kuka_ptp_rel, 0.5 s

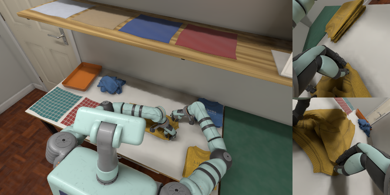R joints 75 51 -50 75 127 -83 -29, 605 -148 815, 0 1 -100, 8 100 1, 5, tips 13 30 105, 18 47 105, 3 47 105. L joints 87 21 -64 88 96 -71 12, 466 -146 815, 0 1 -100, -3 100 1, 7, tips 13 -28 105, 18 -48 106, 4 -48 105. Torso joints 142. Base. Camera -2 -145 1641, 64 22 -74, 38 -92 5

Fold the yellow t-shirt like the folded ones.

R: PTP_REL {A1 0.16, A2 -0.33, A3 -0.11, A4 -0.05, A5 -0.25, A6 0.13, A7 0.25}
R: GRIP(0.0)
R: SET_thumb({thumb_x 0.4, thumb_y 7.6, thumb_z -1.1})
R: SET_index({index_x 0.1, index_y -8.1, index_z -1.5})
R: SET_middle({middle_x 0.0, middle_y -5.8, middle_z -0.7})
L: PTP_REL {A1 -0.25, A2 0.48, A3 0.00, A4 0.59, A5 -0.04, A6 0.00, A7 0.06}
L: GRIP(0.4)
L: SET_thumb({thumb_x 0.0, thumb_y -5.0, thumb_z -0.2})
L: SET_index({index_x 0.2, index_y 4.5, index_z -0.4})
L: SET_middle({middle_x -0.1, middle_y 6.3, middle_z 0.2})
